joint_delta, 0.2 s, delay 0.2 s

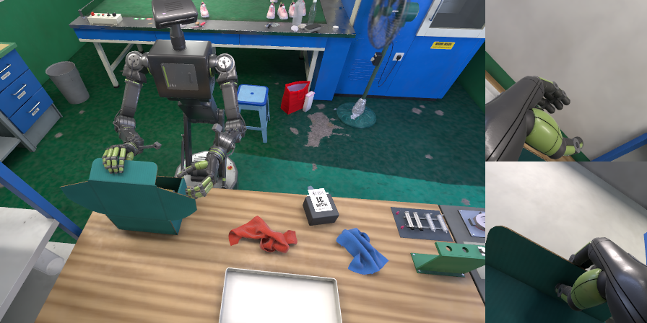R joints 42 15 -38 87 -79 -29 103, 683 -74 363, 98 16 -9, 9 0 100, 0, tips 15 36 123, 22 50 125, 5 49 124, -13 48 122, -28 56 109. L joints 50 12 -7 78 37 -39 72, 737 173 391, 58 -81 -1, -81 -58 -2, 54, tips 15 -12 125, 21 -81 125, 4 -81 125, -12 -82 122, -28 -84 109. Torso joints 461. Base. Camera 1172 391 1045, -63 -5 -77, -7 100 0

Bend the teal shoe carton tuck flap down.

R505510441423287424730500t500505499i500498499m500498499r500498499l500500500 L502500499493502503497501t500500500i500499501m500500500r500500500 B500500500
